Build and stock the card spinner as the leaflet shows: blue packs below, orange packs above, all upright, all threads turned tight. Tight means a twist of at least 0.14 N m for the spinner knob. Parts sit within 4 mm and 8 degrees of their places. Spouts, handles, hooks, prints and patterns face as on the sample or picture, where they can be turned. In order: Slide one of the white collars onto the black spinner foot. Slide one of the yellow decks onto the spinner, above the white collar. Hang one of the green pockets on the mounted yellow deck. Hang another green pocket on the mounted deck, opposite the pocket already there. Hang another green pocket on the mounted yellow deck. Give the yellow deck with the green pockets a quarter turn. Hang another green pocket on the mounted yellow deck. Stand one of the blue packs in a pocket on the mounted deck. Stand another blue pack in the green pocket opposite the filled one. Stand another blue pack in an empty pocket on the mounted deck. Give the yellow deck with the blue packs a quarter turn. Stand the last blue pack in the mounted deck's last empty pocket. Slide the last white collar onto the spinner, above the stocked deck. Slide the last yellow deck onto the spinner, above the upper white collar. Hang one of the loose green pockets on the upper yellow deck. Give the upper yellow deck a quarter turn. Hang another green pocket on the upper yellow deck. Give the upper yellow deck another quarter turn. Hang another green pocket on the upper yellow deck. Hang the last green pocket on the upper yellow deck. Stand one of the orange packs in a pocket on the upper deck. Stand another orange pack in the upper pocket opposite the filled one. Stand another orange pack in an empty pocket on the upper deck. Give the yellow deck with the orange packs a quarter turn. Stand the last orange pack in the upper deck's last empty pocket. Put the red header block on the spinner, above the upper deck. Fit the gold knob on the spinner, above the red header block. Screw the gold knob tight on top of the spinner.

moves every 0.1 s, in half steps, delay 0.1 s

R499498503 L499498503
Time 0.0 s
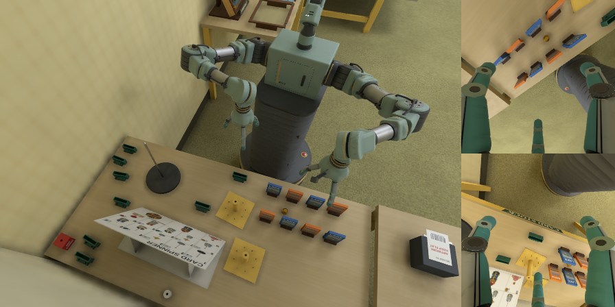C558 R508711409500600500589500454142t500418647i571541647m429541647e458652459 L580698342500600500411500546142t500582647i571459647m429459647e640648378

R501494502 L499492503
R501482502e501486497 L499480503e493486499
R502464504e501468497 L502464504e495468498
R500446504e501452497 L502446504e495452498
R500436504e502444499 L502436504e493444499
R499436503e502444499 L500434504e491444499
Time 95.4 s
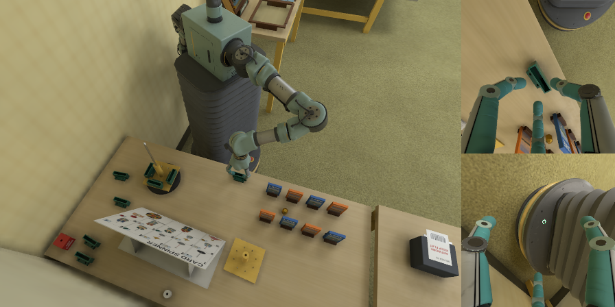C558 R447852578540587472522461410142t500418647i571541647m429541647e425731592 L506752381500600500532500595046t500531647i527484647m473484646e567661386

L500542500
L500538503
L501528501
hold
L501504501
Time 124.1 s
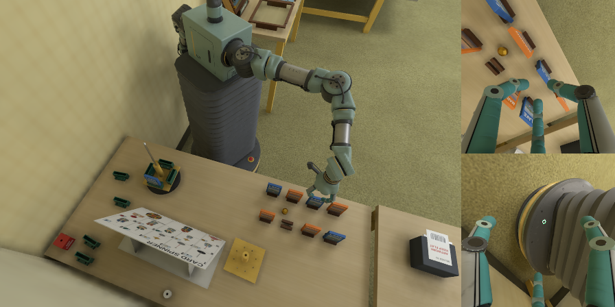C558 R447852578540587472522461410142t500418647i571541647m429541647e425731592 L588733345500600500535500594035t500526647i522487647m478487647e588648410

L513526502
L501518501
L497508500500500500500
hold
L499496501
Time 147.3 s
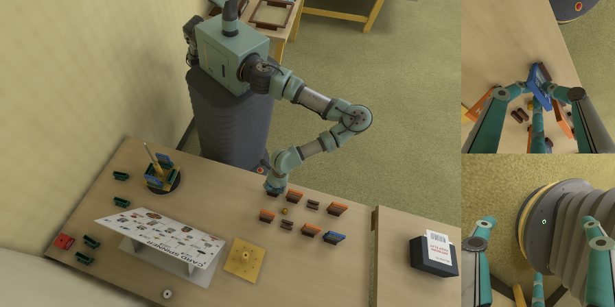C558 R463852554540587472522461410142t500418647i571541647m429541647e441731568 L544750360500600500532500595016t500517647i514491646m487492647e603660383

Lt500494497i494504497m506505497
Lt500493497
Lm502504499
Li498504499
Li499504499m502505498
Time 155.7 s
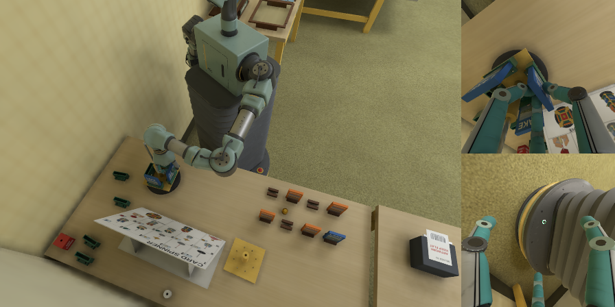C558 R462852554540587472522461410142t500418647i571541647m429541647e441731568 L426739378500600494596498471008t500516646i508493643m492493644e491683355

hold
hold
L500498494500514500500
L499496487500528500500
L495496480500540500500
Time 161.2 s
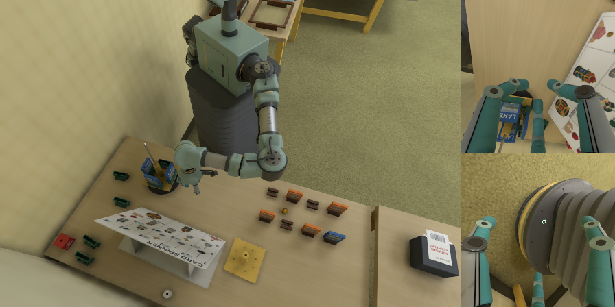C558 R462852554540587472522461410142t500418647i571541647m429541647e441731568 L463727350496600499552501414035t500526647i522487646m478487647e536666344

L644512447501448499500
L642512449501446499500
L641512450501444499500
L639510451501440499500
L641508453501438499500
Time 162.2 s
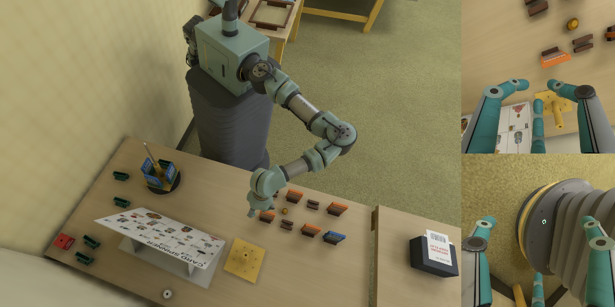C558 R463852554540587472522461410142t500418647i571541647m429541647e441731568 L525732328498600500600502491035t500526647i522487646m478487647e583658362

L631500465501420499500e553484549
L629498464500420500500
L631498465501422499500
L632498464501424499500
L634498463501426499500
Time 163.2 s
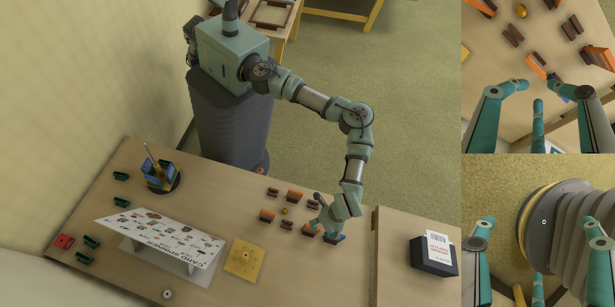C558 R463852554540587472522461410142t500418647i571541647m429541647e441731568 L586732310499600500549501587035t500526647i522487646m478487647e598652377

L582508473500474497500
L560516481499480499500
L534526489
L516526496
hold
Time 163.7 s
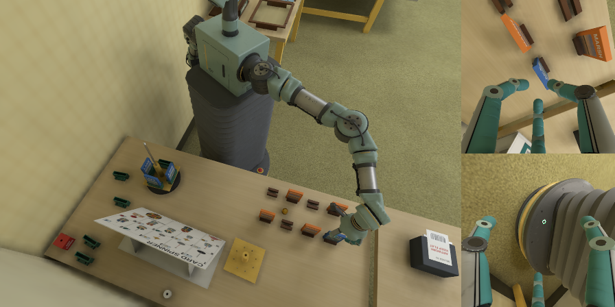C558 R463852554540587472522461410142t500418647i571541647m429541647e441731568 L602737305499600500533500594035t500526647i522487646m478487647e594656371

L499504501
L499498501
hold
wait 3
L496496504
hold
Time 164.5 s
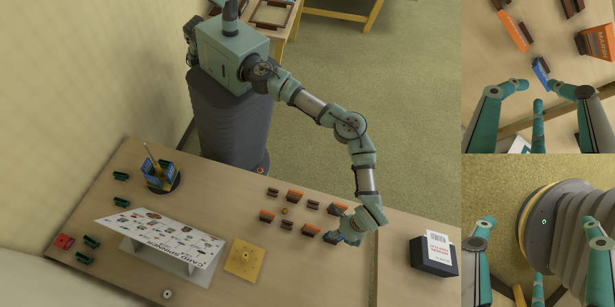C558 R463852554540587472522461410142t500418647i571541647m429541647e441731568 L601738305499600500533500594035t500526647i522487646m478487647e593656371

hold
hold
L500512508500498500500
L501528513501496499500
L500544511
L500548506
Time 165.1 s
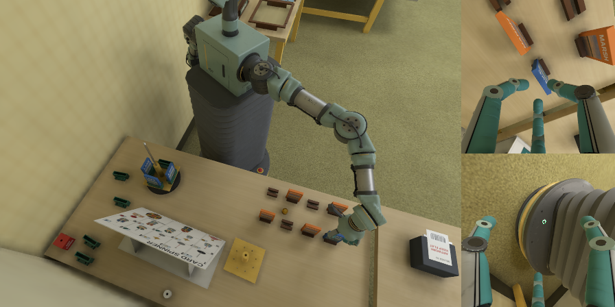C558 R463852554540587472522461410142t500418647i571541647m429541647e441731568 L601742306500600500532500595035t500526647i522487646m478487647e593657371

L500542503
L500530503
L500514503
hold
L499498501
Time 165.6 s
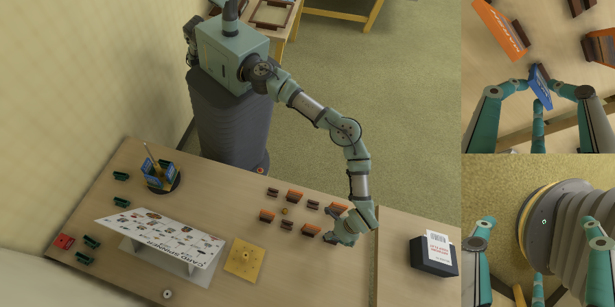C558 R463852554540587472522461410142t500418647i571541647m429541647e441731568 L601750307500600501532499595035t500526647i522487646m478487647e591659368

hold
hold
Lt500495500i497502500m504502500
Lt500487500i490506500m511506500
hold
Lt500494500i490506500m507504500
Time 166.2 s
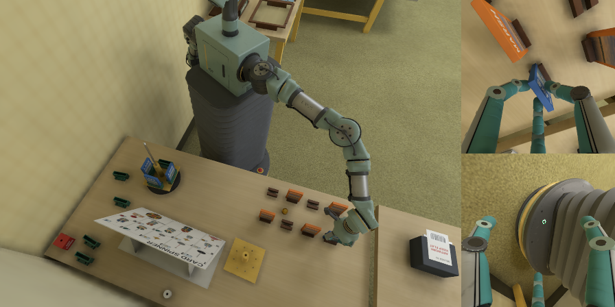C558 R463852554540587472522461410142t500418647i571541647m429541647e441731568 L601750307500600501532499595021t500518647i517490647m484490647e591659368

Lt500499500i495503500m501501500
Lt500497499i499501499m502502499
Lt500493497i496503497m506504497
Lt500490496i493505495m510506495
Lm508506495
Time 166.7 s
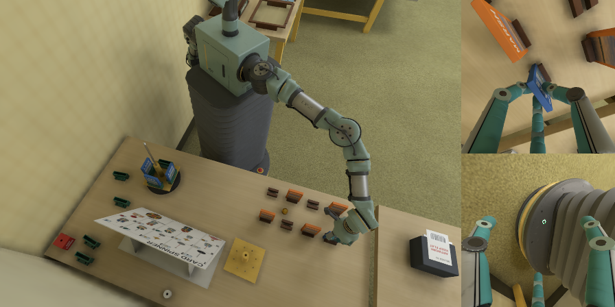C558 R463852554540587472522461410142t500418647i571541647m429541647e441731568 L601750307500600501532499595011t500515647i511492646m490492646e591659368

L500496503t500491496i495506496
Li497506497m503507497
Li497506498m502507498
hold
hold
L499476501
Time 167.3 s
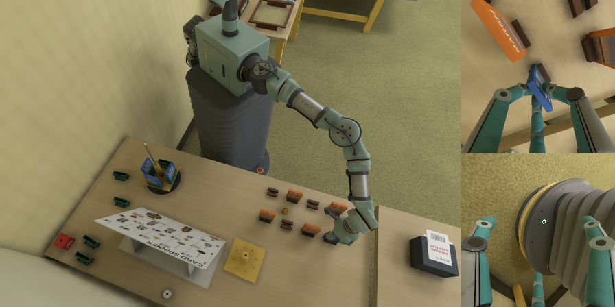C558 R463852554540587472522461410142t500418647i571541647m429541647e441731568 L601750307500600501532499595009t500515647i509492645m492492645e591659368

L497452500i499507498m502507498
L483428486
L464416471497502500500
L443410461499508499500
L427410465500516500500t500490495m500507498
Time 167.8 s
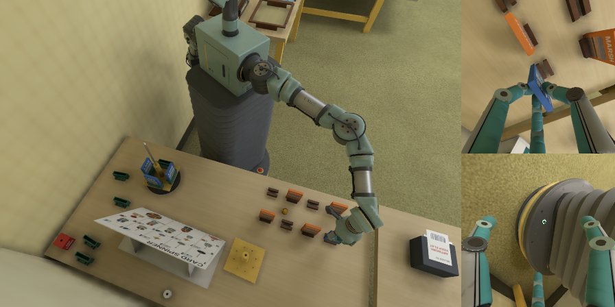C558 R463852554540587472522461410142t500418647i571541647m429541647e441731568 L596735302500600500533500594009t500515647i509493645m492493646e592656370

L407422487501538499500
L391436514499562499500e511492509
L382452539499578499500e520494517
L383464552499584499500
L386474560501586499500i500506499m500507499
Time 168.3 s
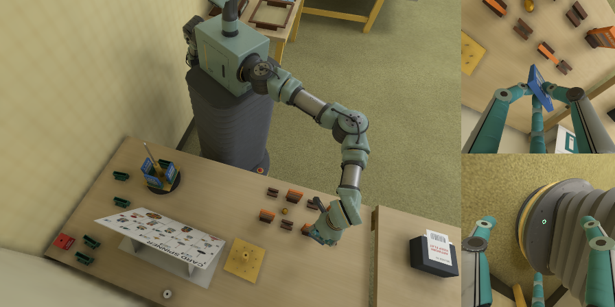C558 R463852554540587472522461410142t500418647i571541647m429541647e441731568 L574722303501600499567500574009t500515647i509493645m491493645e593654370

L389482563503588497500
L390486565503588497500t500491496i495504497m505505497
L390488567503588497500
L391488569501588499500
L394490569501588499500
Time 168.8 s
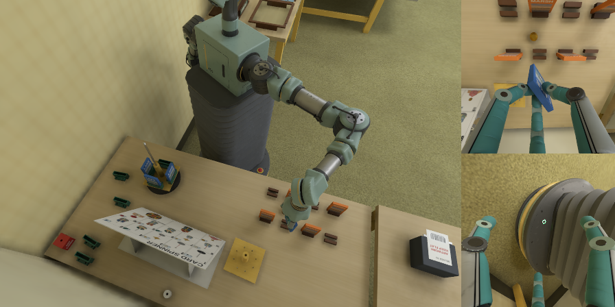C558 R463852554540587472522461410142t500418647i571541647m429541647e441731568 L546719319503600499600497506008t500515647i508493645m492493645e593653370

L397490569503588497500
L397492569504588496500
L400492569504590496500
L403494569504590499500
L407494568504590499500
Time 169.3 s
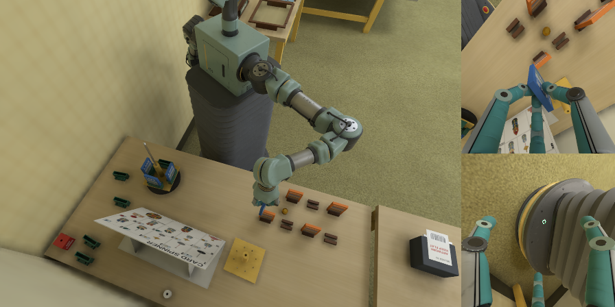C558 R463852554540587472522461410142t500418647i571541647m429541647e441731568 L523718334505600498579495439008t500515647i508493645m492493645e585656363

L407494568506592497500
L408494566504592496500
L410496568504592496500e423522452
L414496566506592497500
L414496566506594497500
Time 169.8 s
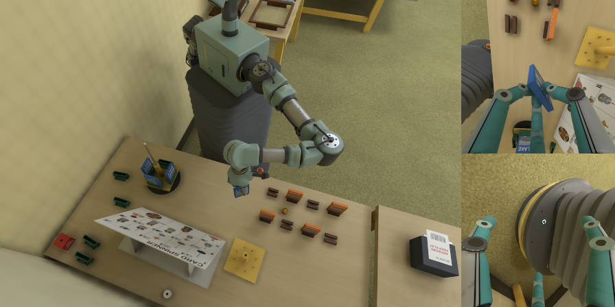C558 R462852554540587472522461410142t500418647i571541647m429541647e441731568 L504717348506600498525496403008t500515647i508493645m492493645e572661354

L417496566507594496500
L417496566507594496500
L418496565507594496500
L421498565507596496500
L423498564507596496500
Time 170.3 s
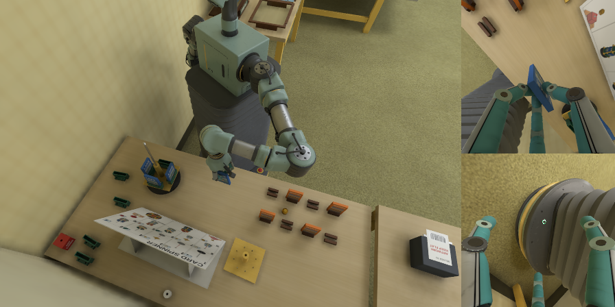C558 R462852554540587472522461410142t500418647i571541647m429541647e441731568 L483717364508600498445503416008t500515647i508493645m492493645e544664345

L424498565507596496500
L424498565507594496500
L425498564507594496500
L427500562510594496500
L427498562510596496500
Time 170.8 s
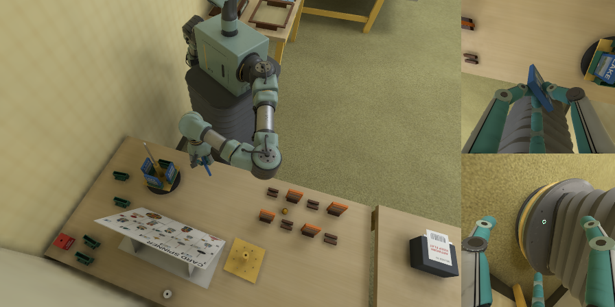C558 R462852554540587472522461410142t500418647i571541647m429541647e441731568 L465717379510599497403509477008t500515647i508493645m492493645e518661343

L430500562510596496500
L430498562510596496500
L430500560511596495500
L428500558511596495500
L428500558511596495500
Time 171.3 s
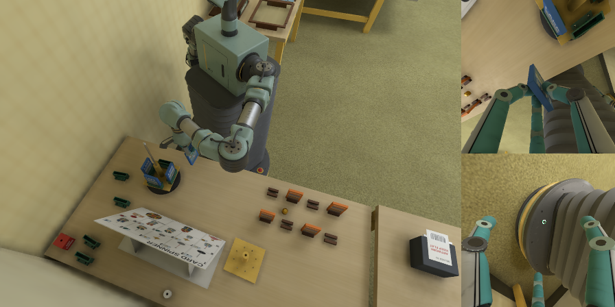C558 R462852554540587472522461410142t500418647i571541647m429541647e441731568 L450718391512599497412512545008t500515647i508493645m492493645e499658347

L427500557511596495500
L427500554511596495500
L426500550513596496500
L426500544513596496500
L424500540513596496500
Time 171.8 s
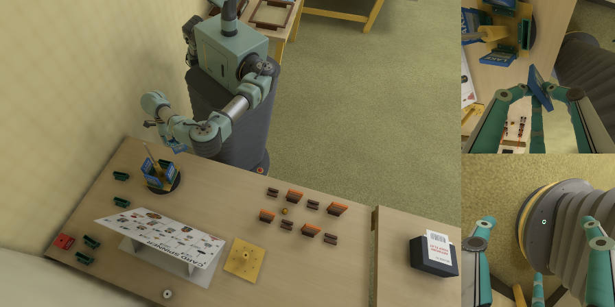C558 R462852554541587472522461410142t500418647i571541647m429541647e441731568 L432718404514599496468508594008t500515647i508493645m492493645e477652358

L427502523511588495500
L429502502510576496500
L443506461509550497500
L459510429e501506499
L477526427e509522489
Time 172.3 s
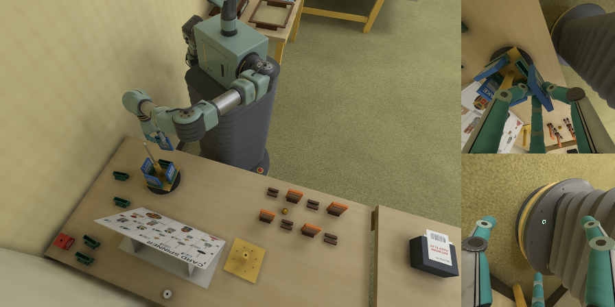C558 R462852554541587472522461411142t500418647i571541647m429541647e441731568 L416720404516599495526501597008t500515647i508493645m492493645e464647369

L490540449e506530492
L496542479499500501500e499528499
L499536493e496530501
L501520501e494520503
hold
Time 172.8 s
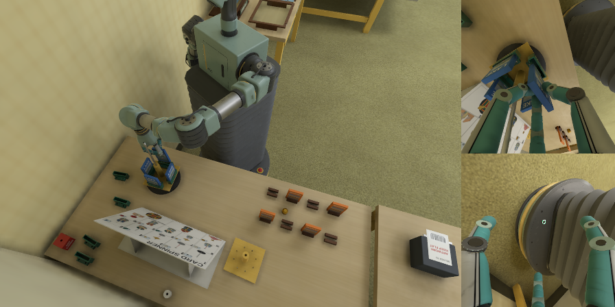C558 R462852554541587472522461410142t500418647i571541647m429541647e441731568 L413728395515599495526501596008t500515647i508493645m492493645e466653367

hold
L504498499
hold
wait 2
L504496499
L506496497
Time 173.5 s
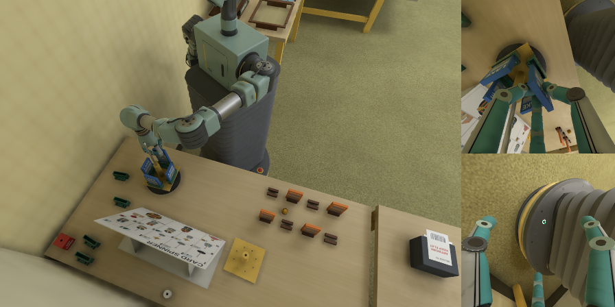C558 R462852554540587472522461410142t500418647i571541647m429541647e441731568 L413729395515599495526501596008t500515647i508493645m492493645e466654367

hold
hold
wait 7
L500500503
L499502504500500497500
L496504507501500496500
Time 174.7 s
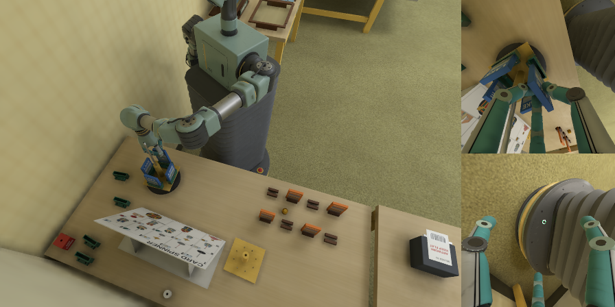C558 R462852554540587472522461410142t500418647i571541647m429541647e441731568 L413729395515599495526501596008t500515647i508493645m492493645e465654367

L494504506501500496500
L496506504
L499508501
L501510501
L503508500
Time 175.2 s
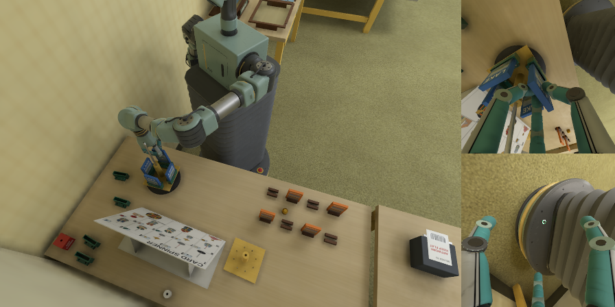C558 R462852554540587472522461410142t500418647i571541647m429541647e441731568 L412731396517598496526499596008t500515647i508493645m492493645e463655369

L503508500
L501506501
L501506501500498500500
L501504501501496501500
L504506499501496504500
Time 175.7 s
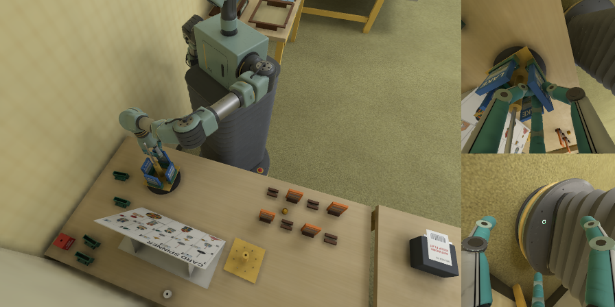C558 R462852554540587472522461410142t500418647i571541647m429541647e441731568 L412733396518598496525499597008t500515647i508493645m492493645e463657369

L507508499501498507500
L509508497501500507500
L510508499501500507500
L510508499503502509500
L510510499503502509500
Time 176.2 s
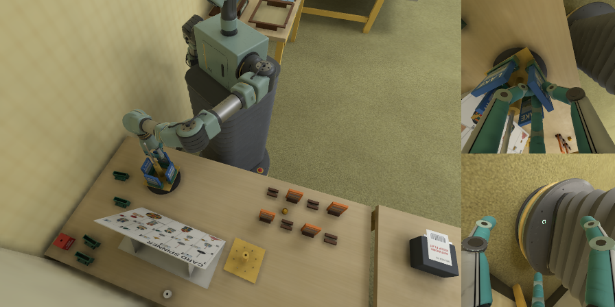C558 R462852554540587472522461410142t500418647i571541647m429541647e441731568 L413736396513599497525499597008t500515647i508493645m492493645e466659367

L510510496503502509500
L509510497503502509500
L510510499503502509500
L507510499503500509500
L507508499503500509500
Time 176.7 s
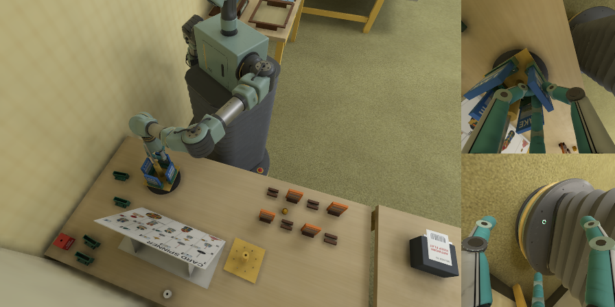C558 R462852554540587472522461410142t500418647i571541647m429541647e441731568 L414739396506600499526499596008t500515647i508493645m492493645e471662363

hold
L506502500
hold
L503498500
hold
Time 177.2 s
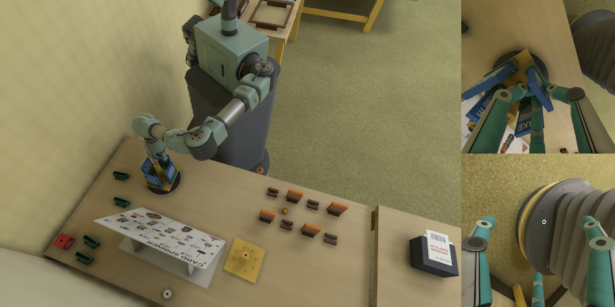C558 R462852554540587472522461410142t500418647i571541647m429541647e441731568 L415739396503600500526499596008t500515647i508493644m493493645e472663362

hold
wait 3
L503498500499502499500
L504498499499506499500
L507498499499510499500
L509498497500512500500
